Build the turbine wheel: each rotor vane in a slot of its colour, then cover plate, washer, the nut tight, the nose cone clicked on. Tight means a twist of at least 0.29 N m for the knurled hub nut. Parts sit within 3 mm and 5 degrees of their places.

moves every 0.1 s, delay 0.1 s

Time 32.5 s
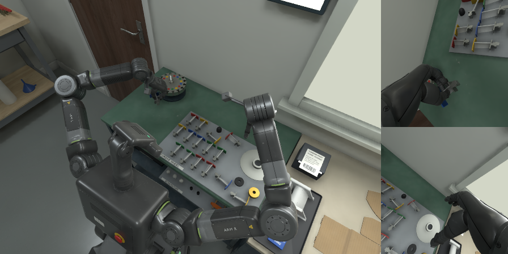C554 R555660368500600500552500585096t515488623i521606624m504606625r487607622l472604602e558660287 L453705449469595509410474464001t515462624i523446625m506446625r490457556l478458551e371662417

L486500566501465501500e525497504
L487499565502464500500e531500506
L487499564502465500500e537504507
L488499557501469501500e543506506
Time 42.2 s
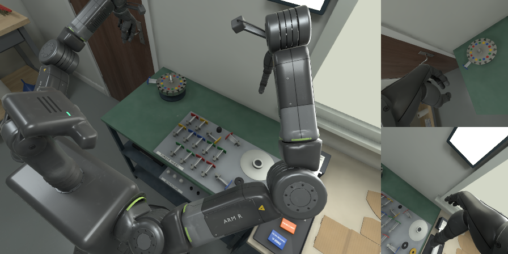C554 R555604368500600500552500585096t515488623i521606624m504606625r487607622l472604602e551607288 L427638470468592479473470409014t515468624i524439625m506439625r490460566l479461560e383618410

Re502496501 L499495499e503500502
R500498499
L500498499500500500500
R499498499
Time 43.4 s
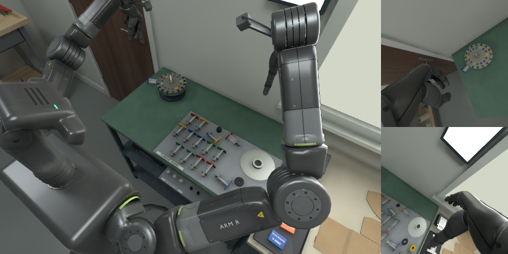C554 R557602361500600500558500582096t515488623i521606624m504606625r487607622l472604602e548605282 L436636471467592481467470411014t515468624i524439625m506439625r490460566l479461560e389617415

B500519438
B500520432
B500522427
B500523424
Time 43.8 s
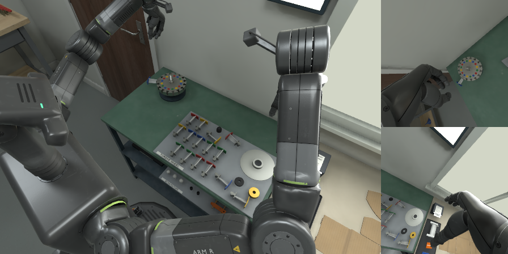C554 R559601340500600500572500569096t515488623i521606624m504606625r487607622l472604602e536605264 L461635471464592487451470418014t515468624i524439625m506439625r490460566l479461560e405617424

B500524422
B500523423
B500522424
B499521428
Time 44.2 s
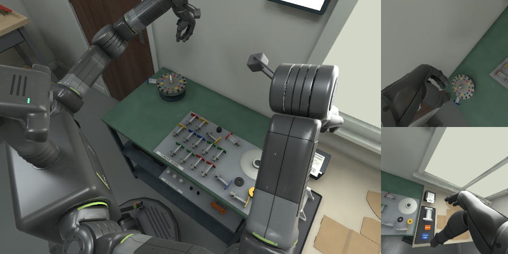C554 R557602315500600500586500551096t515488623i521606624m504606625r487607622l472604602e516605246 L492635465462592496434470432014t515468624i524439625m506439625r490460566l479461560e426617432

B499520434
B500518441
B500516449
B499513458
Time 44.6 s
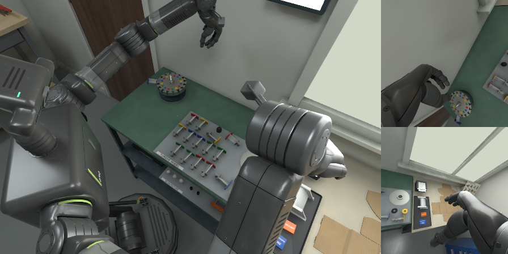C554 R550601293500600500595500532096t515488623i521606624m504606625r487607622l472604602e496605234 L516635453462592504421470447014t515468624i524439625m506439625r490460566l479461560e446617434

B499509469
B500506480
B500503491
hold
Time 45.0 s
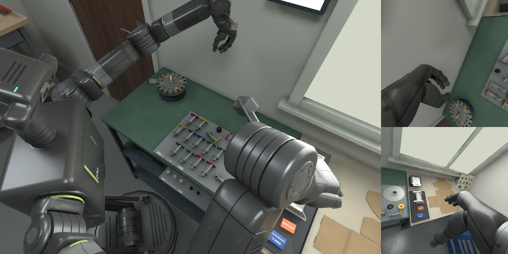C554 R545601283500600500597500523096t515488623i521606624m504606625r487607622l472604602e486605230 L527635446462592508416470455014t515468624i524439625m506439625r490460566l479461560e455617434

hold
hold
hold
hold
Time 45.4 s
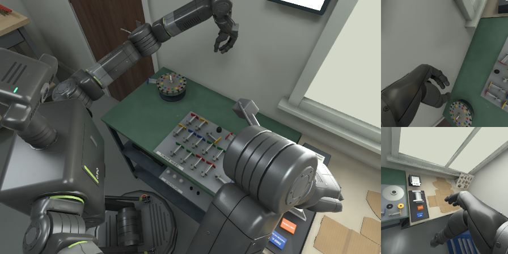C554 R545602283500600500597500522096t515488623i521606624m504606625r487607622l472604602e485605230 L528635445462592508416470455014t515468624i524439625m506439625r490460566l479461560e456617434

L498505499
L496512498500502500500
L492523495500505500500
L487532492500508499500
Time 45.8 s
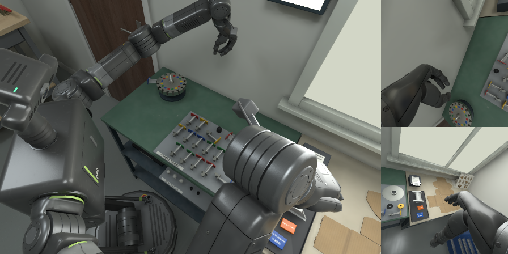C554 R545602283500600500597500522096t515488623i521606624m504606625r487607622l472604602e485605230 L527639445463592509415470457014t515468624i524439625m506439625r490460566l479461560e455619435

L480543486500513499500
L473549481499518499500
L465556475498524499500e460534530
L458562470498528499500
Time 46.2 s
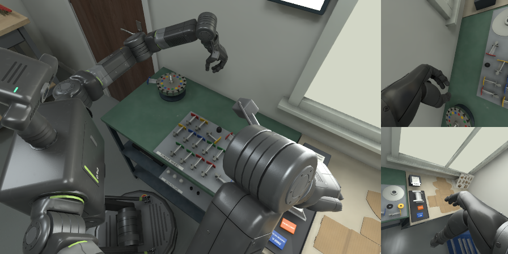C554 R545602283500600500597500522096t515488623i521606624m504606625r487607622l472604602e485605230 L519658438467593517407471476014t515468624i524439625m506439625r490460566l479461560e445633446

L454564466498531499500
L452565464498533499500
L453564465498532499500
L456563468498530500500
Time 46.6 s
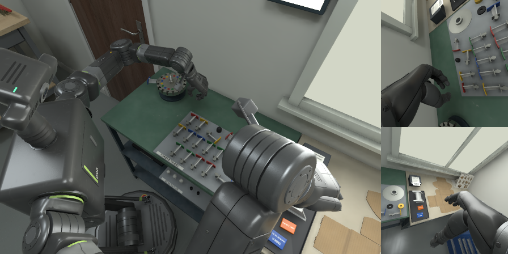C554 R544601283500600500597500522096t515488623i521606624m504606625r487607622l472604602e485605230 L500686424479594528406473521014t515468624i524439625m506439625r490460566l479461560e425645456

L462559473498526500500
L469555477498522500500e478509503
L477547483498516500500
L484539488499511500500
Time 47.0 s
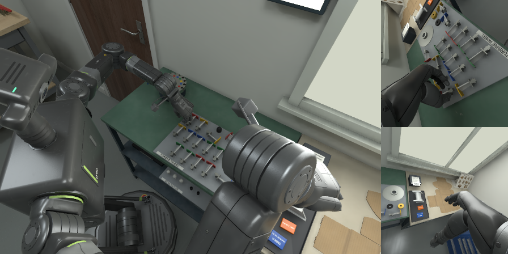C554 R544601283500600500597500522096t515488623i521606624m504606625r487607622l472604602e485605230 L485711413490594532419473553014t515468624i524439625m506439625r490460566l479461560e411651459

L491527493499506500500
L495517497
L498508499500501500500
hold
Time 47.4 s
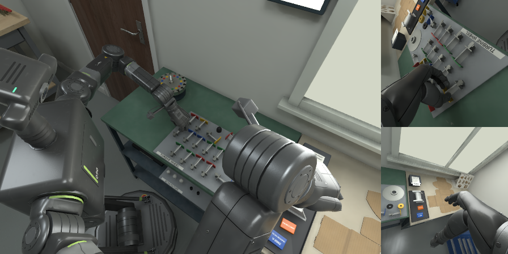C554 R544601283500600500597500522096t515488623i521606624m504606625r487607622l472604602e486605230 L482721411492595532424474559014t515468624i524439625m506439625r490460566l479461560e409655459

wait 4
L500499500
hold
hold
L500504499500499499500
L500510499
L499514499
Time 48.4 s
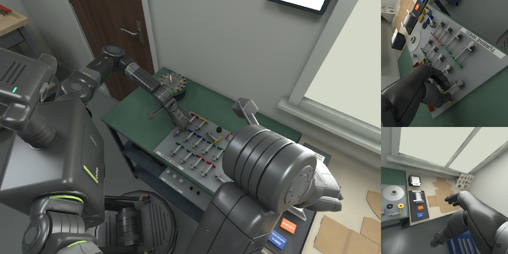C554 R544601283500600500597500522096t515488623i521606624m504606625r487607622l472604602e485605230 L483722411493595532423474559014t515468624i524439625m506439625r490460566l479461560e409655459

L499515500
L500512500
L500508500t500498500i500501500m500503500
L499503500t500496500i500503500m500505500
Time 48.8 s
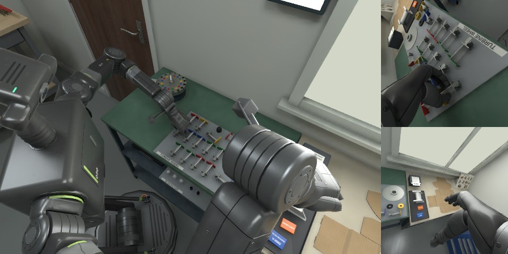C554 R544601283500600500597500522096t515488623i521606624m504606625r487607622l472604602e485605230 L483729411493595532423474559014t515468624i524439625m506439625r490460566l479461560e410658458

L499501499500501500500t500496500m500505500
Lt500496500i500504500m500505500
L499499500500500500500t500496500i500504500m500505500
L499499500500499500500t500496500m500501499
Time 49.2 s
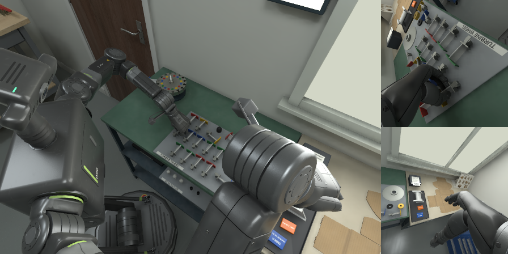C554 R544601283500600500597500522096t515488623i521606624m504606625r487607622l472604602e485605230 L483730411493595532424474559006t515464624i524442625m506444626r490460566l479461560e410658458

Lt500501500i500504500m500500499
Li500504500
Lt500496499i499500500m500501500
Lt501488497i499501499m500504499r500500498l500500499
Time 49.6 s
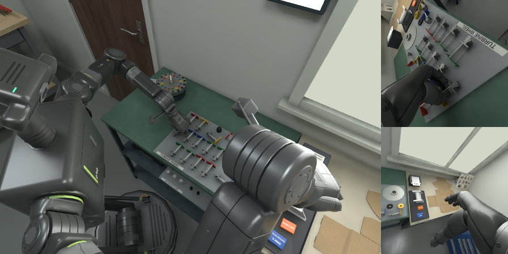C554 R544601283500600500597500522096t515488623i521606624m504606625r487607622l472604602e485605230 L482730411493595532423474559004t515465625i524446626m506445625r490460566l479461560e410658458

Lt502483494i499504497m500507497r500500497l500500497
L500497500t502483494i499507497m500508496r500500497
L500491500t502485495m499508496r500500497l501500497
L499483500t501486495r500500497
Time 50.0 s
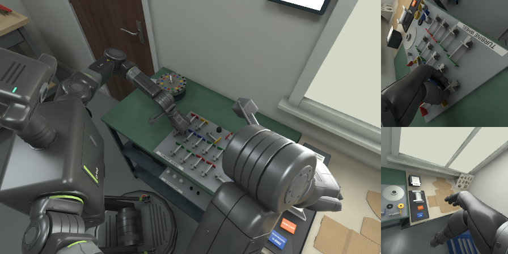C554 R544601283500600500597500522096t515488623i521606624m504606625r487607622l472604602e485605230 L482730411492595532423474559001t515461624i524445625m507445625r490460563l479461557e410658458

L499470502500499500500r500500497l501499498
L498459507500498500500r500500497l500500498
L495452519500494500500
L492450532500489500500r500499497l500500498
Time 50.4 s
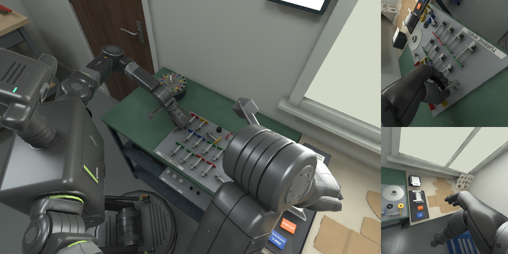C554 R544602283500600500597500522096t515488623i521606624m504606625r487607622l472604602e485605230 L482718412492595531422474557001t515461624i524445625m506445625r490460560l479460554e408654459

L489452547500484500500
L486456558500481500500
L485466563500479500500r499499499l500499499
L485477563500479500500
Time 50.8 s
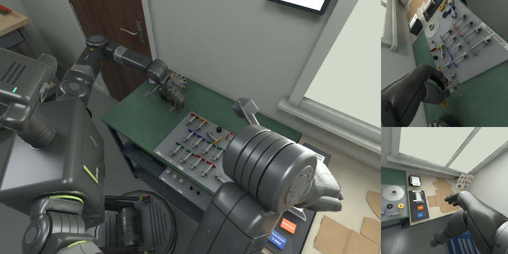C554 R544601283500600500597500522096t515488623i521606624m504606625r487607622l472604602e485605230 L478699431486595529412475540001t515461624i524445625m506445625r490459557l479460553e394642461

L485488564500478500500
L485496564500478500500m500508496r500499499l500499499
L485499565500479500500
L485498565500479500500
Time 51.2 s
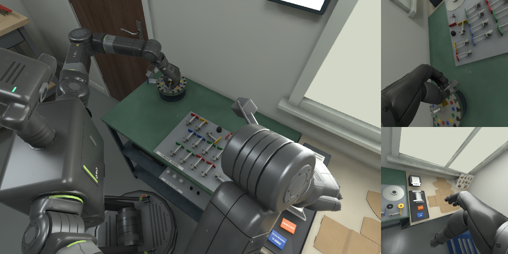C554 R544601283500600500597500522096t515488623i521606624m504606625r487607622l472604602e485605230 L471693457478595522404475510001t515461624i524445625m506445625r490458557l478459552e381636460

L485498563501479500500
L485499563501479500500
L486500563501479500500
L486502560501480500500
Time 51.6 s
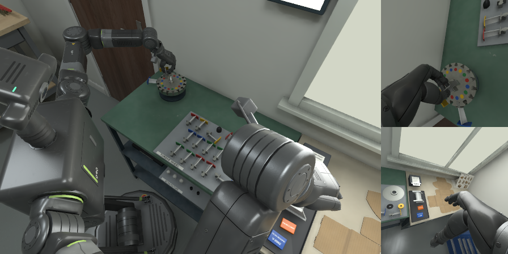C554 R544601283500600500597500522096t515488623i521606624m504606625r487607622l472604602e485605230 L464693485472595514405475480001t515461624i524445625m507445625r490458556l478458551e378634459

L488510551501483500500
L490519541501486500500
L495527524501491500500
L498530510
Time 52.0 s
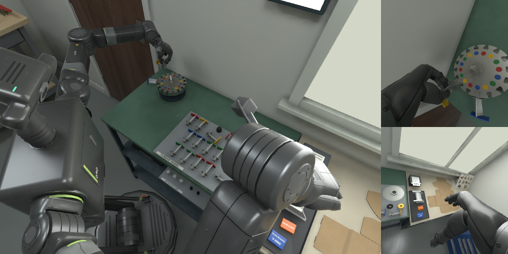C554 R544601283500600500597500522096t515488623i521606624m504606625r487607622l472604602e485605230 L458697507470595506413475456001t515461624i524445625m507445625r490458556l478458551e382636460

L500525502501499500500
L500518499
L500508498
hold
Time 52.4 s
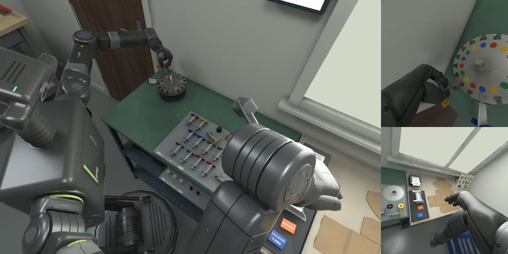C554 R544601283500600500597500522096t515488623i521606624m504606625r487607622l472604602e485605230 L457708511469595505415475453001t515461624i524445625m507445625r490458556l478458551e385639461

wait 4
L500498498
hold
hold
hold
L500500498502503504500
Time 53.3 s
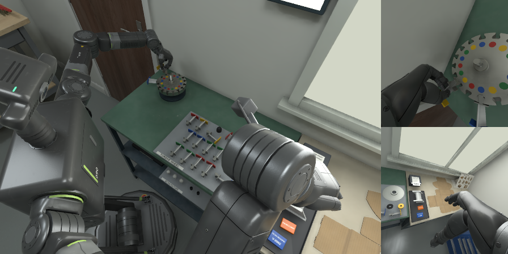C554 R544601283500600500597500522096t515488623i521606624m504606625r487607622l472604602e485605230 L457709510469595506415476453001t515461624i524445625m507445625r490458556l478458551e385639461

L499502497504506508500
L500502497503505507500
L500501499
L500500500
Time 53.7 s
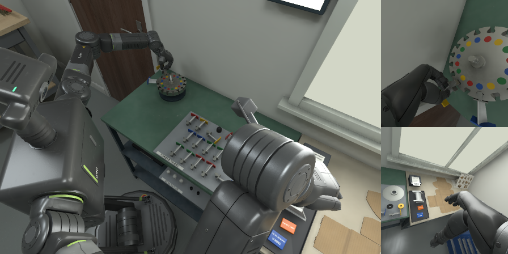C554 R544601283500600500597500522096t515488623i521606624m504606625r487607622l472604602e485605230 L457710510462592511415470457001t515461624i524445625m507445625r490458556l478458551e387640461

L499501499
L499501499
L500501499
L500500498
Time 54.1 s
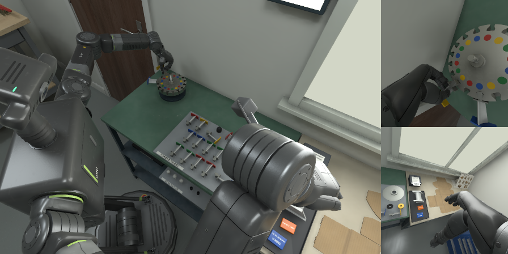C554 R544601283500600500597500522096t515488623i521606624m504606625r487607622l472604602e485605230 L457711510462592511415470457001t515461624i524445625m507445625r490458556l478458551e387640461

L500500498
L500500498t501487495m499509495r500499500
L500501498
hold
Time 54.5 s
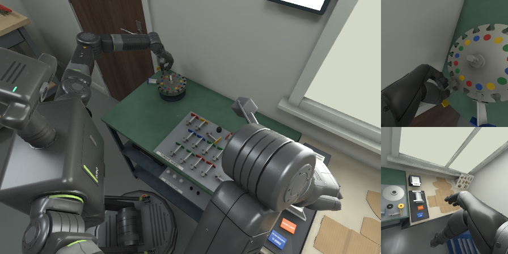C554 R544601283500600500597500522096t515488623i521606624m504606625r487607622l472604602e485605230 L457712510462592511415470457001t515461624i524445625m507445625r490458556l478458551e387640461

hold
hold
L500500499
L500503499499500500500
L500506499
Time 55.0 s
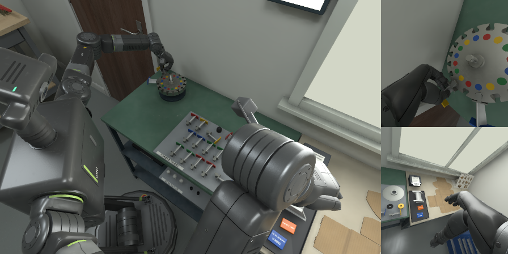C554 R544601283500600500597500522096t515488623i521606624m504606625r487607622l472604602e485605230 L457713510462592511415470457001t515462624i524445625m507446625r490457556l478458551e387641461

L500508498499500501500
L500507498499500501500
L500505498t501490497i499505498m499506497
L500502498499501500500t500496499i500502499m500502499
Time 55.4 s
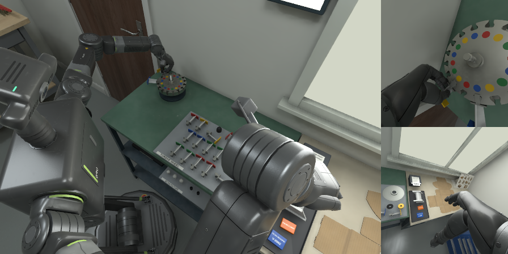C554 R544601283500600500597500522096t515488623i521606624m504606625r487607622l472604602e485605230 L457716510461592509415469457001t515461624i524445625m507446625r490457556l478458551e389642461

Lt500501500i500499500m500499500
Lt500501500i500498500
Lt500502500i500498500m500498500
Lt501502500i500498500m500498500
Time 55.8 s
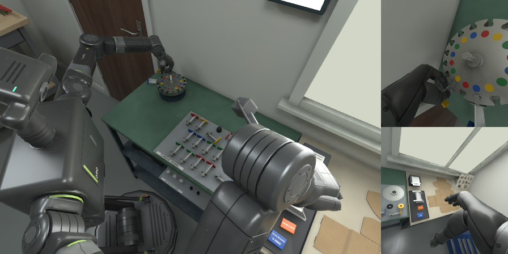C554 R544601283500600500597500522096t515488623i521606624m504606625r487607622l472604602e485605230 L457717510461592509415468458004t515463624i524444625m507444625r490457556l478458551e389642461

Lt501504500i500495500m500495500r500501501l500501501
Li500495500r500502504l500500503
Lt500503500l501502505
L500497500r500501507l500501503
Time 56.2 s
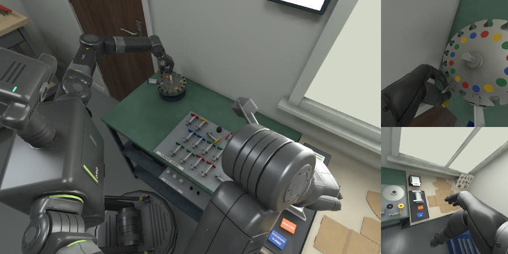C554 R544601283500600500597500522096t515488623i521606624m504606625r487607622l472604602e485605230 L457717509461592509415468458012t515467624i524439625m507440625r490458558l478459552e389642461

L500491500m500499500l501502505
L500483499r500500504
L499473499r500500502
L499465498
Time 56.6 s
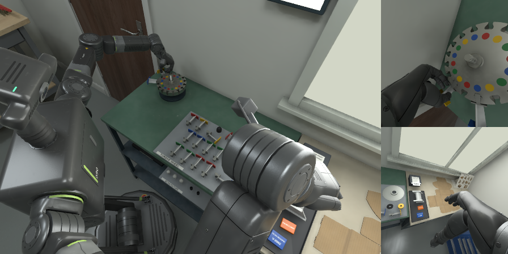C554 R544601283500600500597500522096t515488623i521606624m504606625r487607622l472604602e485605230 L457714510461592509415468458015t515468624i524438625m507438625r490460564l479461558e389642461

L501461492501501500500r500500501l500500501
L503464482501504500500
L505471468501508500500
L507480453500511500500
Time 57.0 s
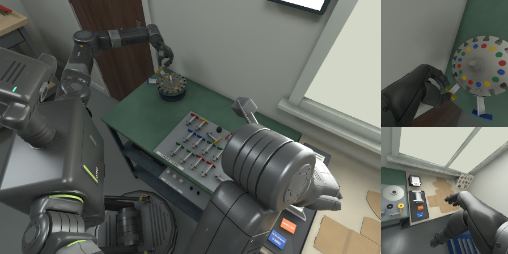C554 R544601283500600500597500522096t515488623i521606624m504606625r487607622l472604602e485605230 L458700506462592511414469460015t515468624i524438625m507438625r490460566l479461559e385638461

L509490442500514500500
L510496436501515500500
L511499432501516499500
L510500432500516499500
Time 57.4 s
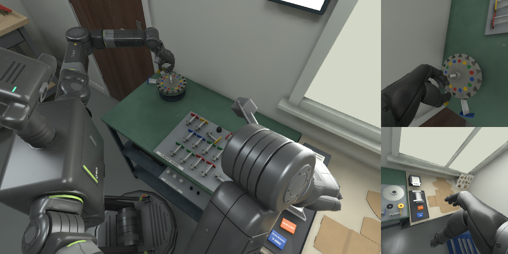C554 R544601283500600500597500522096t515488623i521606624m504606625r487607622l472604602e485605230 L462695484465592519408470477015t515468624i524438625m507438625r490460566l479461560e380634460

L510500433500517500500
L511500433500517500500
L511499433500516499500
L510499433500516499500
